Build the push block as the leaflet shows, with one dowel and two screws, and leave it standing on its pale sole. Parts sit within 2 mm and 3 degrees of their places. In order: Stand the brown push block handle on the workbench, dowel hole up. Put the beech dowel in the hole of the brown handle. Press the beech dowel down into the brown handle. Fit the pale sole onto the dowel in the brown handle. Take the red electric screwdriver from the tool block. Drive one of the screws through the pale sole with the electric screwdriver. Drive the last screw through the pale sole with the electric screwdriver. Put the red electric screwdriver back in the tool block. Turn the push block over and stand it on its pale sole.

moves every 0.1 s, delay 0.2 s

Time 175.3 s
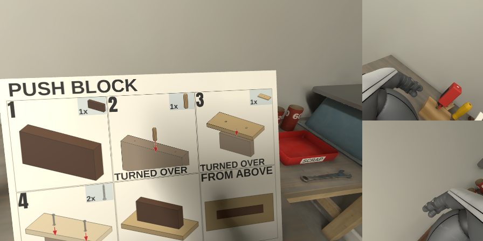C532 R534483288416521551554518582096t515488623i521606624m504606625e617499209 L401510262572535560569478431096t515512623i521394624m504394625e375544169 E494532

hold
R500499500 L500499500
R500496499e500496498 L500496499e502494496
R500492498e499492496 L500493499e503489492
R500489498e499487494 L500489498e503484491
R500487499e499483493 L500486499e502481492
R500483499501500500500e499479492 L500483499501500500500e501478492
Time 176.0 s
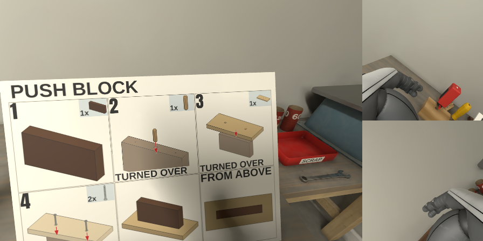C532 R534483289416521551554518582096t515488623i521606624m504606625e617499209 L401510262572535560569478431096t515512623i521394624m504394625e375543168 E494532

R501480499e499476492 L500480499e500475492
R501477499e498473492 L500478499e499472493
R500475499e497471492 L500475500e498469494
R500472499e496470492 L500472500e497468496
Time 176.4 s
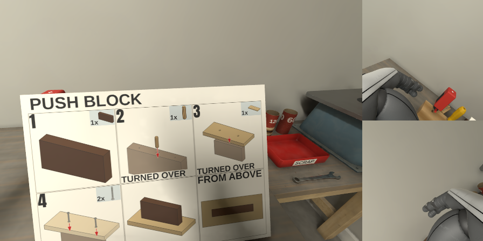C532 R534483292416521551554517582096t515488623i521606624m504606625e616498210 L401510266572535560569479430096t515512623i521394624m504394625e375541169 E494532

R500473500e496471492 L500474500e497470496
R500477500e497473493 L500477500e498473496
R500480500e498474494 L500479500e498475495
R500480500e498474494 L500479499e498475495
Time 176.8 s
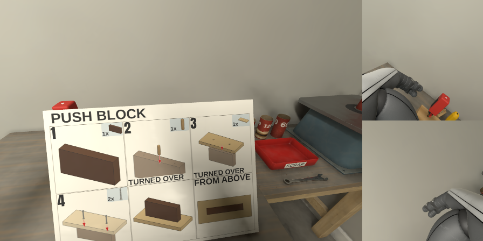C531 R533482297416521551554517582096t515488623i521606624m504606625e614495212 L400509271572535560569479430096t515512623i521394624m504394625e374538173 E494532

R500478500e498474494 L500479499e498475496
R500480500e498474494 L500480500e498476496
R500479500e498474494 L500479501e498475497
R500480500e498474494 L501480500e498475497
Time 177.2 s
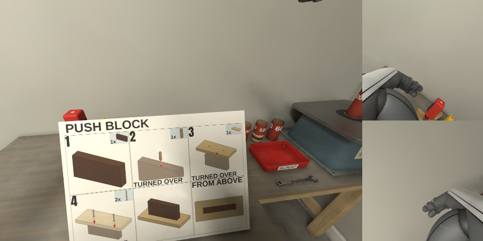C531 R533482302416521551554517582096t515488623i521606624m504606625e612493215 L400509276572535560569479430096t515512623i521394624m504394625e372537176 E494532

R500479500e498474495 L500479500e498475497
R500479500e498474495 L500479500e498475497
R500477500e498474495 L500477500e498475498
R501478500e498474496 L500478500e498475498
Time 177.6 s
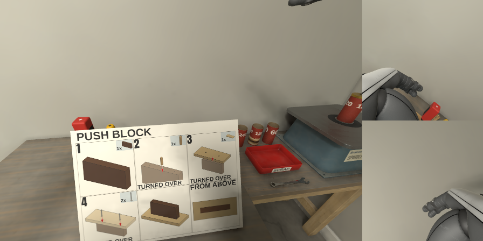C532 R532483307416521551554517582096t515488623i521606624m504606625e611491217 L400510280572535560569479430096t515512623i521394624m504394625e371535179 E494532

R500477500e498474496 L500478500e498475498
R500479500e498474496 L500478500e498475498
R500480501e498474496 L500479500e498475498
R500478501e497474496 L500478501e498475498
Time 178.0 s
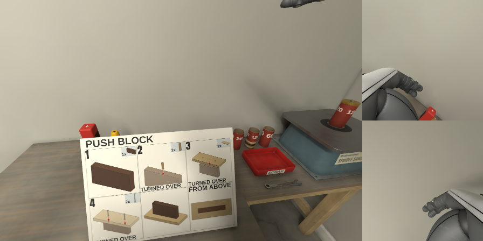C531 R532483311416521551554517582096t515488623i521606624m504606625e609490220 L399510285572535560569479430096t515512623i521394624m504394625e369535183 E494532

R500478500e497475497 L500479501e498476499
R500479500e498476497 L500480500e498477499
R500480500e498476497 L500480500e499477498
R500481501e498476497 L500480500e499477499
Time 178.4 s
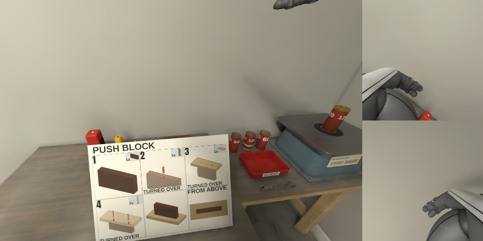C531 R531483316416521551554517582096t515488623i521606624m504606625e608489222 L399510289572535560569479430096t515512623i521394624m504394625e368534187 E494532

R500479501e498476498 L500479501e498477500
R500479501e498476498 L500479501e498477500
R500479500e498476498 L500479500e498477500
R500480500e499476498 L499480500e499477499
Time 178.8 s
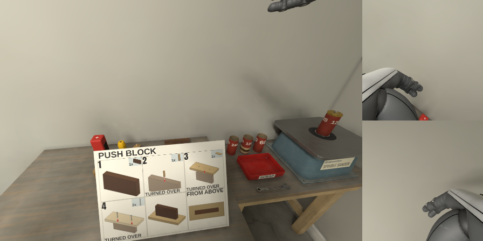C531 R531484319416521551554517582096t515488623i521606624m504606625e607488225 L398510293572535560569479430096t515512623i521394624m504394625e367533190 E494532

R500478500e498476498 L499478500e499476500
R500480501e498476498 L500480500e499477499
R500479501e499476499 L501479501e499477500
R500478501e499476499 L500478501e499476500
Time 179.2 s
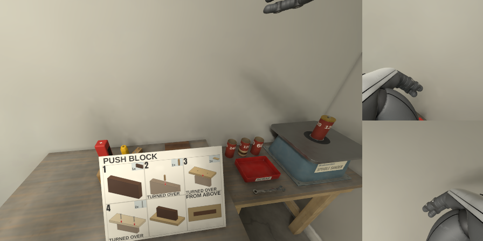C531 R531484323416521551554517582096t515488623i521606624m504606625e606487227 L398510296572535560569479430096t515512623i521394624m504394625e366533193 E494532

R500478500e499476499 L500478500e499476500
R500479500499500500500e499476498 L500479500e499476499
R500479500e499476499 L500479500499500500500e499476500
R500479501e499476499 L500478501e499476500
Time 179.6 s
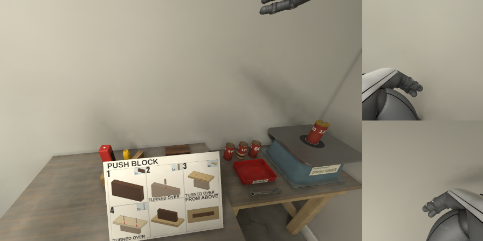C532 R530484326416521551554517582096t515488623i521606624m504606625e605486229 L398511299572535560569479430096t515512623i521394624m504394625e365533195 E494532

R500478501e499476499 L500478501e499476500
R500479501e499477499 L500480501e500476498
R500482500e499478499 L500482500e501477496
R500486501e500479499 L500485500e501478494
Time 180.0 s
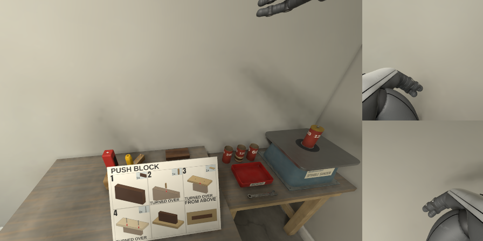C532 R530485328416521550554518582096t515488623i521606624m504606625e605485231 L397511302572535560569478431096t515512623i521394624m504394625e365532197 E494532

R500489501e500484500 L500489500e501483496
R500492501e500490500 L500492501e501488498
R500495500e500496501 L499495501e501493499
hold
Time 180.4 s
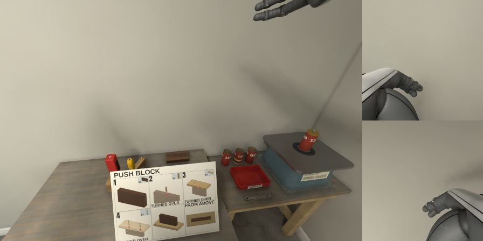C531 R530487330416521550554518582096t515488623i521606624m504606625e604485233 L397513303572535560569478431096t515512623i521394624m504394625e365531197 E494532

R500499500
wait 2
E505505
E525525
E551552
